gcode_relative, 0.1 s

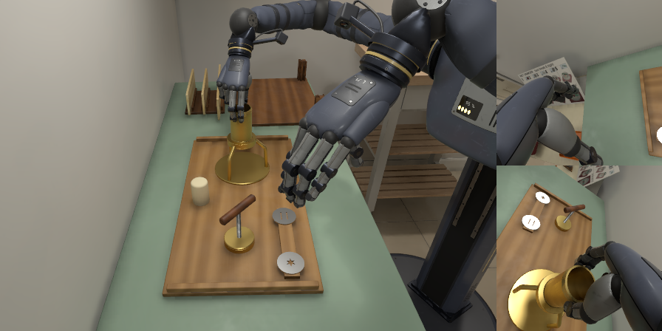R 476 -405 195, -1 0 -100, 69 72 -1, 50, tips 14 15 124, 24 80 125, 6 80 125, -10 41 58, -21 40 53. L 608 57 341, 0 0 -100, -100 0 0, 96, tips 15 12 123, 21 -106 124, 4 -106 125, -13 -107 122, -28 -104 102. Base. Camera 882 332 622, -41 -71 -58, -86 51 -1

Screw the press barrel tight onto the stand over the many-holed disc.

T1 G91 G1 X0.0 Y0.0 Z0.0 A-0.3 B-0.3 C-10.0 S35.6
T1 M100 (ring) 0.1 0.7 -1.5
T1 M100 (little) -0.4 1.0 -0.8
